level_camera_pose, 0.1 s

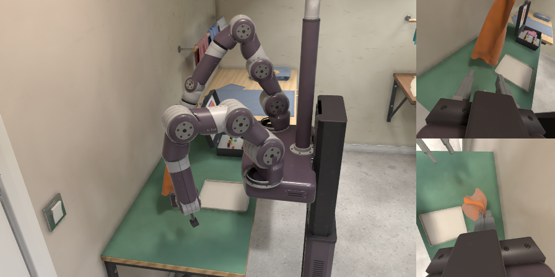R -168 683 1317, -40 90 -18, -91 -36 19, 3. L -145 816 1112, -20 47 86, 97 -1 24, 50. Base. Camera 1040, -3 47 88, 100 6 0
R458671579460590482409464519003 L464704528480547586597499524050 B500500500

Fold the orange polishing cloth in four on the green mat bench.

R458670579460590483410464523006 L463706529479544587597499524047
